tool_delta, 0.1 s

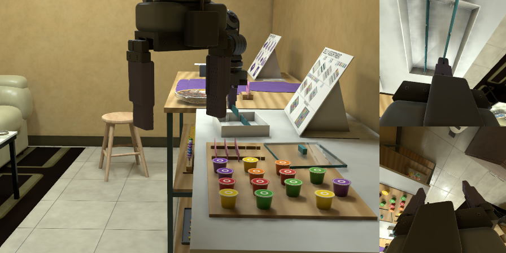R -9 111 520, 0 100 0, -80 0 -60, 94. L 148 307 1551, 0 100 0, -100 0 -9, 1. Base. Camera 389, 0 24 97, 100 -1 0

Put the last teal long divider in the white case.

R500500500 L500500504500500500499 B500500500
